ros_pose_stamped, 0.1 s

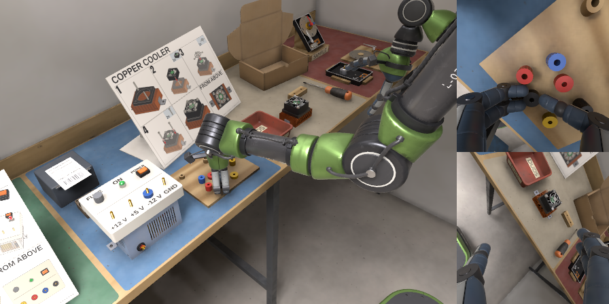R 491 -80 172, 57 14 -81, 80 -30 51, 126, tips 0 -75 146, 12 74 147, -12 74 147. L 563 367 9, 0 0 -100, 86 -50 0, 15, tips 0 17 129, 12 -14 130, -12 -16 131. Base. Camera -64 722 703, 66 -41 -63, -57 -82 -7
right_pose: {position: {x: 0.4905, y: -0.0797, z: 0.1720}, orientation: {x: 0.755, y: 0.578, z: 0.284, w: 0.122}}
right_gripper: {position: 0.1261}
right_thumb: {thumb_x: 0.0000, thumb_y: -0.0749, thumb_z: 0.1456}
right_index: {index_x: 0.0115, index_y: 0.0737, index_z: 0.1467}
right_middle: {middle_x: -0.0115, middle_y: 0.0737, middle_z: 0.1467}
left_pose: {position: {x: 0.5626, y: 0.3668, z: 0.0093}, orientation: {x: -0.867, y: -0.498, z: 0.000, w: 0.000}}
left_gripper: {position: 0.0147}
left_thumb: {thumb_x: 0.0000, thumb_y: 0.0167, thumb_z: 0.1289}
left_index: {index_x: 0.0115, index_y: -0.0142, index_z: 0.1302}
left_middle: {middle_x: -0.0115, middle_y: -0.0159, middle_z: 0.1306}
base: {forward: 0.0000, left: 0.0000, turn_left: 0.000}

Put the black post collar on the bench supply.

right_pose: {position: {x: 0.4905, y: -0.0796, z: 0.1721}, orientation: {x: 0.755, y: 0.579, z: 0.284, w: 0.122}}
right_index: {index_x: 0.0115, index_y: 0.0736, index_z: 0.1468}
right_middle: {middle_x: -0.0115, middle_y: 0.0736, middle_z: 0.1468}
left_pose: {position: {x: 0.5627, y: 0.3667, z: 0.0093}, orientation: {x: -0.867, y: -0.498, z: 0.000, w: 0.001}}
left_gripper: {position: 0.0000}
left_thumb: {thumb_x: 0.0000, thumb_y: 0.0117, thumb_z: 0.1265}
left_index: {index_x: 0.0115, index_y: -0.0118, index_z: 0.1288}
left_middle: {middle_x: -0.0115, middle_y: -0.0114, middle_z: 0.1290}
base: {forward: 0.0002, left: 0.0001, turn_left: 0.000}
